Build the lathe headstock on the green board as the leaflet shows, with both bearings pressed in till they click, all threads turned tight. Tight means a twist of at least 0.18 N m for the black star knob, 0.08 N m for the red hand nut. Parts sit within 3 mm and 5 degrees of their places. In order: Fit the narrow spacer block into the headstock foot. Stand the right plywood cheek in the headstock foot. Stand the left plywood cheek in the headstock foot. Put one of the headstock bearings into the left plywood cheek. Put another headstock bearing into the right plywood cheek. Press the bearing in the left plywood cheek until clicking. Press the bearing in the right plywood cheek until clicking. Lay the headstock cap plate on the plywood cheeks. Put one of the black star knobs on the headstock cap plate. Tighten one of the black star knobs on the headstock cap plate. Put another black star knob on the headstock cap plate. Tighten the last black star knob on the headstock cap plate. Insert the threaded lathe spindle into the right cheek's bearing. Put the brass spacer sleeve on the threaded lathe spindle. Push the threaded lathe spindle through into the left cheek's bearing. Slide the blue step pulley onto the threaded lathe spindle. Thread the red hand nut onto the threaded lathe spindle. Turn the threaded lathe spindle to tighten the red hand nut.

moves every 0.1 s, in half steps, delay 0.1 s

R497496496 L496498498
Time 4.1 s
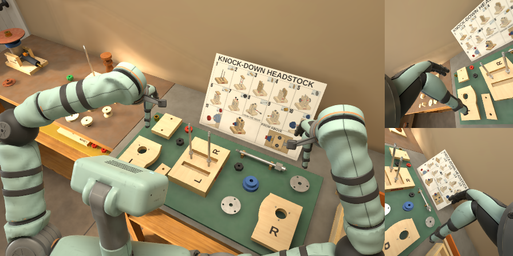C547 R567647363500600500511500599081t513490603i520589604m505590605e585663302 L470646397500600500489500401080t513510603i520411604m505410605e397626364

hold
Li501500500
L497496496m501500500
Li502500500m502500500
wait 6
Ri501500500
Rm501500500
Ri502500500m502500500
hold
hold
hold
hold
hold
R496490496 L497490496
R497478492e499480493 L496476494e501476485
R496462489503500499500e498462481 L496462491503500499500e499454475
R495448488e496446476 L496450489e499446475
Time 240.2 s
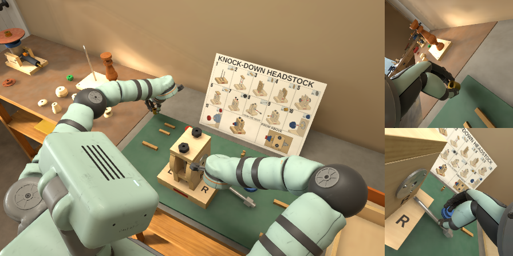C547 R525700376494600505560500580028t512519605i520559606m505560605e562616314 L458713469500600500577500436015t513475605i520447605m505448605e425644403

R550546480513496518500
R537532485510498512500
R518516491506500505500
hold
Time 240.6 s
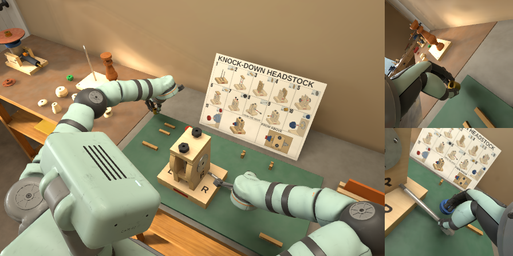C547 R537711372480597515558500582028t512519605i520559606m505560605e575628302 L458713469500600500577500436015t513475605i520447605m505448605e425643403

R498498499
hold
R498498499
R496508500
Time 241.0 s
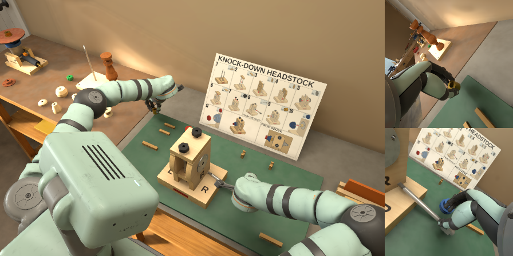C547 R537711372480597515558499582028t512519605i520559606m505560605e576629301 L458713469500600500577500436015t513475605i520447605m505448605e425644403

R492520503
R490530506498500499500
R488534505
R492526503
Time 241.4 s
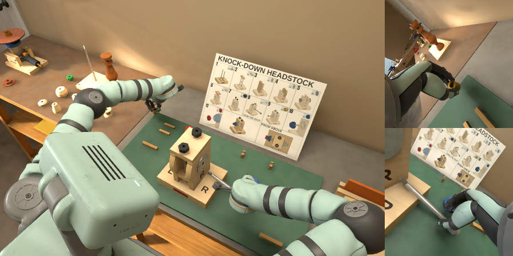C547 R535717373480597514558500582028t512519605i520559606m505560605e575632305 L458713469500600500577500436015t513475605i520447605m505448605e425644403

R496516500
R496506498
hold
hold
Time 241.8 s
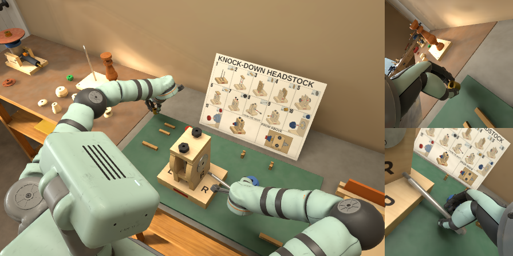C547 R534721374480597514558500582028t512519605i520559606m505560605e575635307 L458713469500600500577500436015t513475605i520447605m505448605e425643403

hold
Rt500507500i500494500m500495500
hold
Rt500507500i500494500m500495500
Rt500506500i500494500m500494500
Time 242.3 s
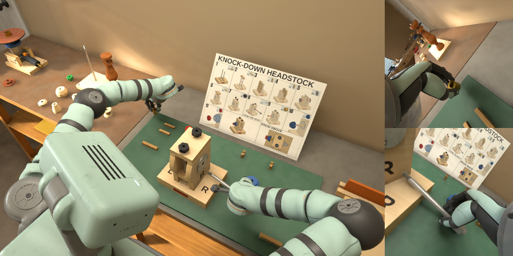C547 R534721374480597514558500582018t513524605i520554606m505556606e575635307 L458713469500600500577500436015t513475605i520447605m505448605e425644403

Rt500506500i500494500m500495500
Rt500506500i500494500m500494500
Rt500506499i500499499m500494499
Rt500504499i500497499m500498499
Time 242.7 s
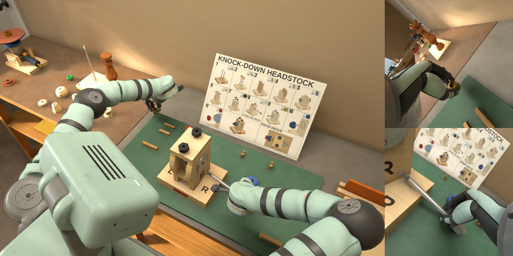C547 R534720374480597514558500582009t513529605i520550606m505551606e575635307 L458713469500600500577500436015t513475605i520447605m505448605e425644403

Rt501509497i499495498m500497498
Rt501514495i499492498m500495497
Rt501515494i498491497m499493497
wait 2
Rt502514495i499501500m499493497
